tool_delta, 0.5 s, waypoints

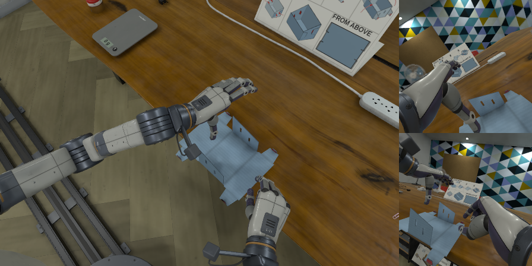R 73 654 209, -9 67 74, 51 -61 61, 11, tips 14 28 124, 15 65 125, 7 44 74, -10 40 66, -21 39 60. L 36 616 389, 52 83 21, -65 54 -53, 96, tips 13 34 109, 20 -127 109, 3 -128 110, -14 -120 110, -31 -116 93. Camera 758, -8 87 48, 100 9 0

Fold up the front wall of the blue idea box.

R500500501500500500553t499462498i500540495m497527532r498513528l499503517 L499500500t502502497i502498498m501498499r501490494l501491490
